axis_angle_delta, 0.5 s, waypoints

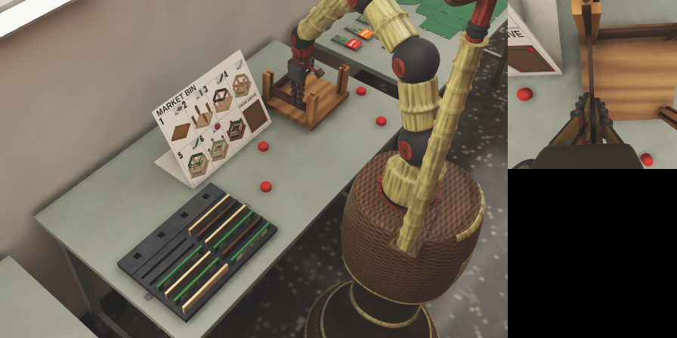R 542 -305 914, 0 0 -100, -16 -99 0, 7. Base. Camera -118 1140 2306, 34 -57 -75, -86 -50 0

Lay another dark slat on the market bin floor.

position: -0.1 0.0 -2.9; gripper: 2.0
base: 0.0 0.0 0.0
